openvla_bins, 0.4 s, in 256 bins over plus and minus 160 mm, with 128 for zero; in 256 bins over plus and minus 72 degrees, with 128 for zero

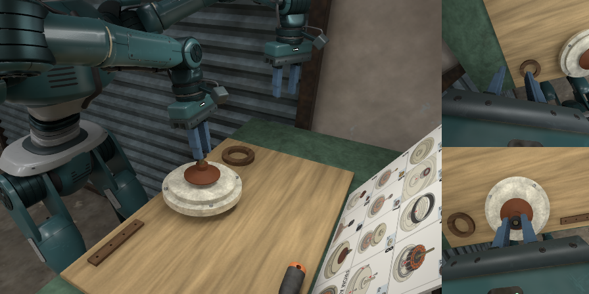R -42 8 703, 16 90 40, -49 43 -76, 22. L 162 -144 813, 0 87 49, -87 24 -43, 39. Base. Camera 1318, 0 -87 -49

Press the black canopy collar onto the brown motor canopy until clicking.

128 140 135 128 128 128 0 128 128 128 128 128 128 89 128 128 128
